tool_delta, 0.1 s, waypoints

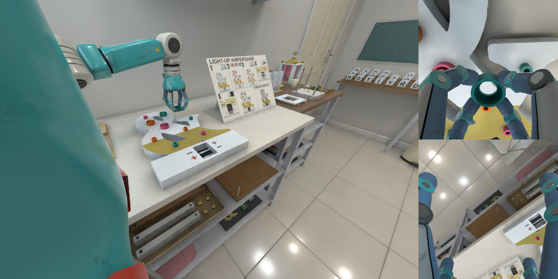R 186 -64 120, 0 100 0, -62 0 78, 126, tips 0 -73 123, 72 0 123, 0 72 123, -72 0 123. L -133 218 553, -1 100 1, 21 0 98, 31, tips 0 22 122, 22 0 122, 0 -22 122, -22 0 122. Base. Head 52 34. Camera 319, 0 57 82, 100 0 0

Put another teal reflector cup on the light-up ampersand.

R501500500 L463534506500500500486t500493497i489500496m500511496r511500496 B500500500 E499499
